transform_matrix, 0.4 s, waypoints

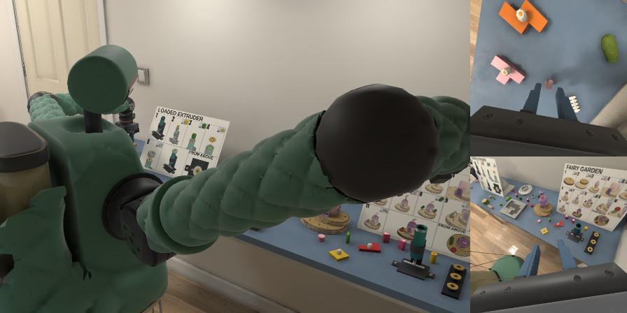R 629 -474 390, 40 60 -70, 84 -55 0, 35. L 617 995 45, 0 0 -100, 48 -88 0, 30. Base. Camera -304 -910 795, 61 71 -36, 77 -64 2
right matrix: 0.380 0.836 0.396 0.629 0.584 -0.549 0.599 -0.474 0.718 0.004 -0.696 0.390; gripper: 0.035
left matrix: 0.879 0.477 -0.001 0.617 0.477 -0.879 0.005 0.995 0.001 -0.005 -1.000 0.045; gripper: 0.030
base: 0.000 0.000 0.000

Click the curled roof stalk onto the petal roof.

right matrix: 0.380 0.836 0.397 0.629 0.582 -0.549 0.600 -0.474 0.719 0.003 -0.695 0.390
left matrix: 0.879 0.477 0.000 0.616 0.477 -0.879 0.005 0.995 0.002 -0.004 -1.000 0.015
